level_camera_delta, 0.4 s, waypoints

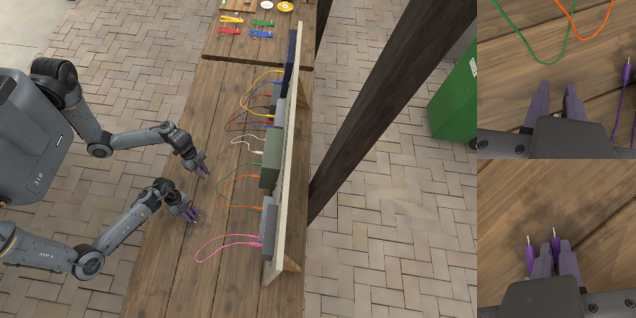R -215 1224 372, 39 86 -32, -64 0 -77, 12. L -154 1152 544, 39 87 -31, -63 0 -78, 20. Base. Camera 1242, 0 88 48, 100 0 0

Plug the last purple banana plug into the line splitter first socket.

R495482498500500500489 L500500499499500500500 B500500500
